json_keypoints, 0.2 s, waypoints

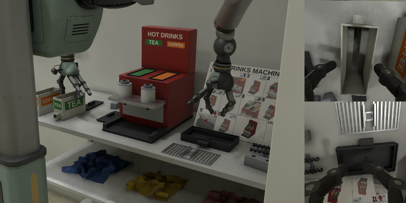R 524 -319 148, -2 3 -100, -6 100 3, 25, tips 0 -22 145, 23 103 129, 0 21 146, -23 103 129. L 436 363 109, 0 0 -100, -1 100 0, 65, tips 0 42 145, 23 -102 129, 0 -40 146, -23 -103 129. Base. Camera -630 -861 576, 77 56 -30, 59 -81 2
{"right": {"points": [525.9, -322.9, 268.3, 525.4, -341.4, 147.6, 522.6, -296.4, 149.2], "thumb": [0.0, -22.2, 144.8], "index": [23.0, 102.5, 129.2], "middle": [0.0, 20.6, 146.5], "ring": [-23.0, 102.5, 129.2]}, "left": {"points": [436.2, 363.7, 228.6, 435.5, 405.7, 108.4, 436.7, 320.7, 108.7], "thumb": [0.0, 42.3, 144.7], "index": [23.0, -102.2, 129.3], "middle": [0.0, -40.5, 146.3], "ring": [-23.0, -102.6, 129.1]}, "base": [0.0, 0.0, 0.000]}

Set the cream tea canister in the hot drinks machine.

{"right": {"points": [526.0, -322.8, 268.2, 525.5, -341.2, 147.6, 522.7, -296.5, 149.1], "thumb": [0.0, -22.3, 144.9], "index": [23.0, 102.6, 129.1], "middle": [0.0, 20.7, 146.0], "ring": [-23.0, 102.6, 129.1]}, "left": {"points": [436.4, 364.0, 215.6, 435.5, 398.7, 95.5, 437.0, 328.2, 95.8], "thumb": [0.0, 35.3, 144.7], "index": [23.0, -102.3, 129.2], "middle": [0.0, -32.7, 146.3], "ring": [-23.0, -102.6, 129.5]}, "base": [0.0, 0.1, 0.000]}
